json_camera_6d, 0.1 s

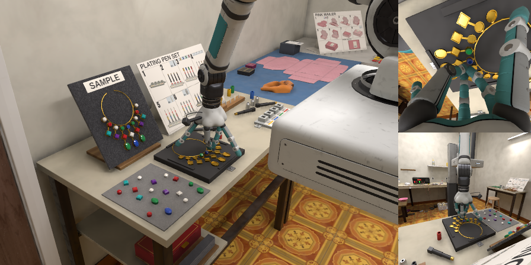R 38 44 1126, -1 88 47, 30 -45 84, 0, tips 0 -5 146, 104 -34 137, 7 7 148, -6 6 150, -104 -34 137. Base. Camera 1371, 0 -88 -47
{"arm": {"position": [0.038, 0.044, 1.126], "rotation": [-0.955, -0.144, 0.258, 0.296, -0.447, 0.844], "gripper": 0.000, "thumb": [0.000, -0.005, 0.146], "index": [0.104, -0.034, 0.137], "middle": [0.007, 0.007, 0.148], "ring": [-0.006, 0.006, 0.150], "little": [-0.104, -0.034, 0.137]}, "base": [0.000, 0.000, 0.000]}

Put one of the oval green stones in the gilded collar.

{"arm": {"position": [0.029, 0.050, 1.116], "rotation": [-0.938, -0.167, 0.304, 0.347, -0.438, 0.829], "gripper": 0.021, "thumb": [0.000, -0.021, 0.147], "index": [0.109, -0.035, 0.133], "middle": [0.012, 0.017, 0.148], "ring": [-0.012, 0.016, 0.148], "little": [-0.111, -0.036, 0.131]}, "base": [0.000, 0.000, 0.000]}
